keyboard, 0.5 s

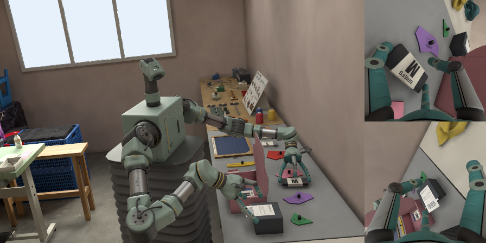R 197 723 1164, 81 58 7, -58 82 -5, 117, tips 0 -15 146, 80 46 142, -80 47 142. L 454 875 1577, -13 58 -81, -9 -82 -57, 99, tips 0 15 146, 68 -39 147, -69 -39 147. Base. Camera 934, -3 32 95, 99 11 0

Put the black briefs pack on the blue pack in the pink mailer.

R> x1 L> a4 r65 s12 k2 e20 l33 x15
